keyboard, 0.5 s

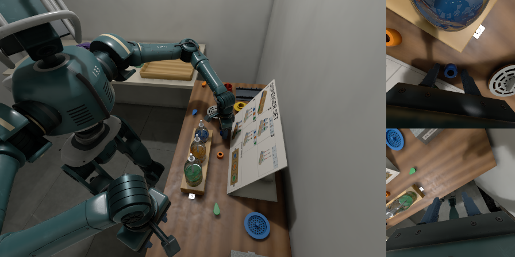R -120 519 124, 0 100 1, -50 1 -87, 52. L 108 755 622, 0 100 0, -14 0 99, 52. Base. Camera 1624, -4 76 65, 100 5 0

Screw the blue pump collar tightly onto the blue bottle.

L> f1 x26
